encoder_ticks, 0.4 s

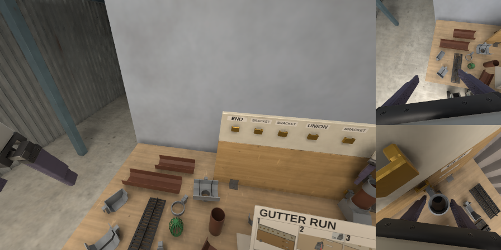R joints 93 81 -109 63 89 -67 44, 415 -709 170, 11 -19 -98, -87 -49 0, 77. L joints 145 69 -118 131 -78 86 -122, 388 280 393, 34 0 -94, 0 -100 0, 128. Torso joints 388. Base. Camera 159 -10 657, 83 -9 -54, -11 -99 0
3110,2971,812,2762,3059,1283,2547,77,3694,2835,710,3535,1163,3029,662,128,388,0,0,2048

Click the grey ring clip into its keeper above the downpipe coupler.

3170,3012,858,2859,2997,1185,2600,37,3693,2836,709,3536,1162,3028,662,128,388,0,0,2048
